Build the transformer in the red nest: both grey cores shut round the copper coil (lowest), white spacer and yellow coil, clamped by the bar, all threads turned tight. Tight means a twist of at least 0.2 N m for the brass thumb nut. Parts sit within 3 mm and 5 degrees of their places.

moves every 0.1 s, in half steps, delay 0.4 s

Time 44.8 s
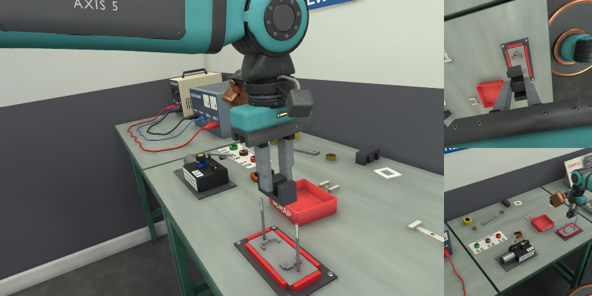C521 R513556349500600500411500455026

R498534499
R498516499
hold
hold
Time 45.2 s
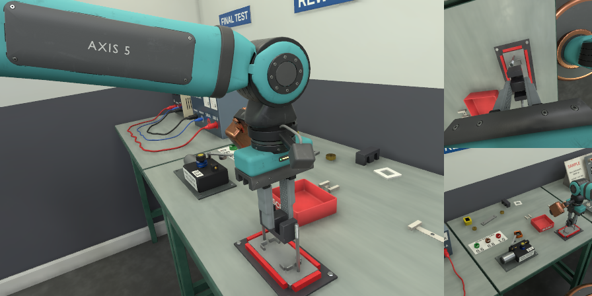C521 R513571348500600500411500454026

hold
R498504499
R497510501
R497516501
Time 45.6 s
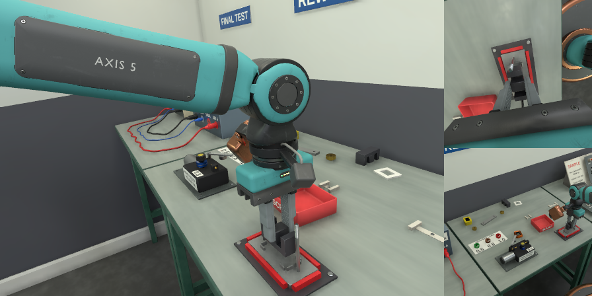C521 R513576348500600500411500454026

R497518501
R500518500
R500516500
R498512499
R498510499
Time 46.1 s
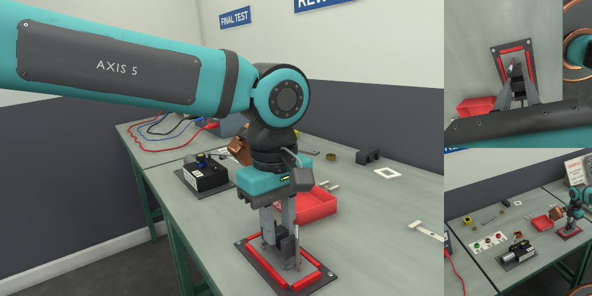C521 R512578348500600500411500454026

hold
hold
hold
R498500499500500500513
